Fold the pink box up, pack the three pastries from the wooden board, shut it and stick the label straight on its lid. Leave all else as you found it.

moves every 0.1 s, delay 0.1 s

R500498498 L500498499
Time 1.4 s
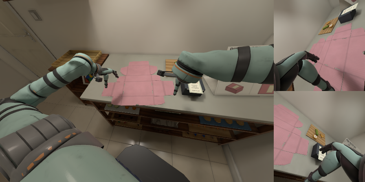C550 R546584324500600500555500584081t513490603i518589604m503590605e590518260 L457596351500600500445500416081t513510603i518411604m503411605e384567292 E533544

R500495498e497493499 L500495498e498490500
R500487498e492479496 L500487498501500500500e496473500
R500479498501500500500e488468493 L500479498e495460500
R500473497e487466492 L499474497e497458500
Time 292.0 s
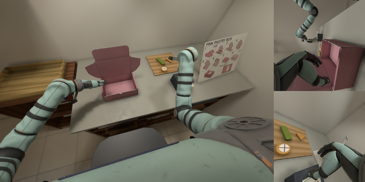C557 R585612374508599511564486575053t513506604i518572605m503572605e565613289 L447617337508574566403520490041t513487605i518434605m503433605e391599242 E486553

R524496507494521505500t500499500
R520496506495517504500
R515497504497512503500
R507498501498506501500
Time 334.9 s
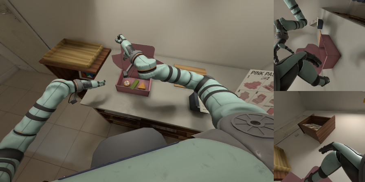C557 R484570358454557568469418549081t512490603i518586605m503588605e583584313 L447616337508574566403520490041t513487605i518434605m503433605e391599242 E486553

hold
hold
R500498499
B500500499
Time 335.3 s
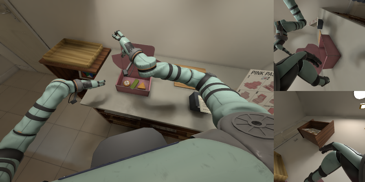C557 R482567358451553569468415543081t512490603i518588605m503589605e584582314 L447616336508574566403520490041t513487605i518434605m503433605e391599242 E486553

B502504492
B505510478
B508516463
B510522450
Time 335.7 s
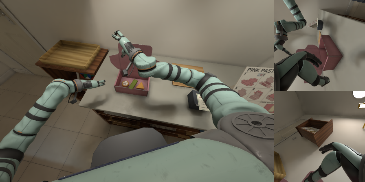C557 R482567358450553569469415543081t512490603i518588605m503589605e582582315 L446616337508574567402520490041t513487605i518434605m503433605e390599240 E486553

B513526440
B515528434
B515530431
B515529432
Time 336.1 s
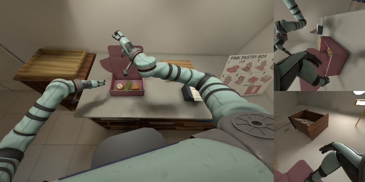C557 R482567358450553569468415543081t512490603i518588605m503589605e583582316 L447616337508574566403520490041t513487605i518434605m503433605e393599239 E486553

B514526438
B512523448
B509518460
B505511474
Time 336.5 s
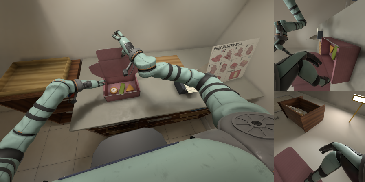C558 R482567358451553569468415543081t512490603i518588605m503589605e584582314 L447616336508574566403520490041t513487605i518434605m503433605e392599240 E486553

B502504489
hold
hold
hold
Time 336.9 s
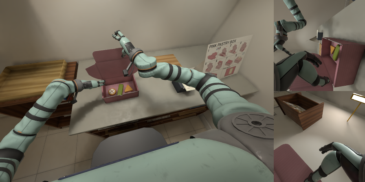C557 R482567358450553569469415543081t512490603i518588605m503589605e584582313 L447616336508574567402520490041t513487605i518434605m503433605e391599242 E486553

hold
R499503499 L500501498499499502500t500499500i500501500m500501500
R501508498500499500500 L502503495499497504500t500498500i500503500m500503500
R502512497 L504504492499496506500t500495500m500501500
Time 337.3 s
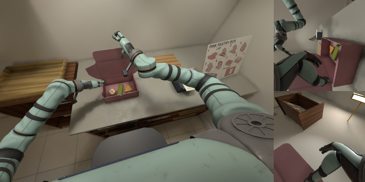C557 R482568358450553569468415543081t512490603i518588605m503589605e584583313 L447617336506575566402518488041t513487605i518434605m503434605e391599242 E486553

R502515496 L506505491498495507500t501487498i500507499m500504499
R501516498 L506506491498494508500t500499500i500501500m500501500
R500517501500501499500 L505507491498494508500t500492498i500506499m500505499
R500514501e500505497 L503505493498495507500t499503501i500500501m500501501
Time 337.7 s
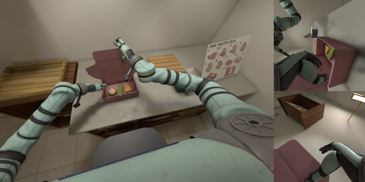C557 R482575358450553568468415543081t512490603i518588605m503589605e584587310 L448620332492577564402506480030t513480604i518439605m503437605e392600241 E486553

R500510501 L502503494498497505500t500497500i500502500m500501500
Lt500504501i500498501m500501501
R501500499 L501500498500499501500i500499500m500501500
hold
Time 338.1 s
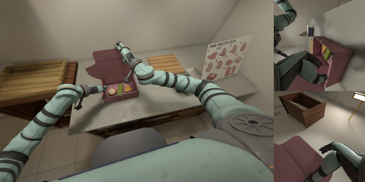C557 R482579358451554569468416543081t512490603i518588605m503589605e584589309 L449622330485577562403500476028t513480604i518440605m503439605e393602241 E486553

hold
R499499503 L498506506t500499500i500501500m500501500
R497501507500500501500 L496514512t500498500i500502500m500502500
R496502510 L495519516t500495499
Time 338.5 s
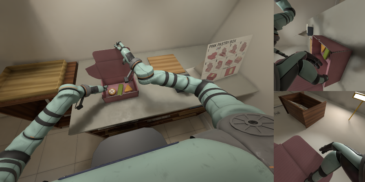C557 R482580360451553569468416543081t512490603i518588605m503589605e584589309 L448624333484577562403500476029t513481605i518440605m503440605e394602241 E486553

R496502511 L495521517t500498500m500502500
R497501511 L495519515t500496500i500502500
R497501511 L496516513t500492498i500506499m500503499
R497501510 L498509507t500497500i500504500m500505500
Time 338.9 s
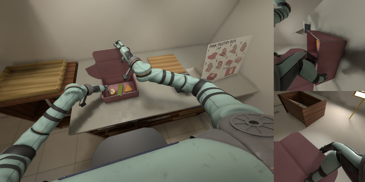C558 R480581365450553569469415543081t512490603i518588605m503589605e582589310 L446634340485577562403500476022t513477604i518442605m504442605e397603244 E486553

R497501507500500501500e495498503 Lt500498500i500504500
R499501503502500502500e497501500 Lt500499501i500503500m500504500
R500501500504500503500 Li500504500m500505500
R501503499507500505500 Lt500497500i500504500m500505500
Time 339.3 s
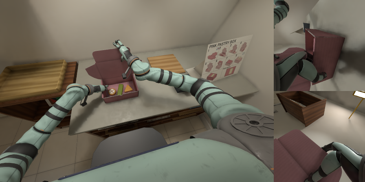C557 R479583368449551570470414541081t512490603i518588605m503589605e580589311 L446635341484577562403500476014t513474604i518447605m504447605e398604245 E486553

R501505498510500507500 Lt500496500i500499500m500499500
R501504496512501509500 Lt500496500m500498500
R501503493512501509500 Lt500496500i500497500
R501504490512500509500e493519484 Lt500499500i500501500m500501500
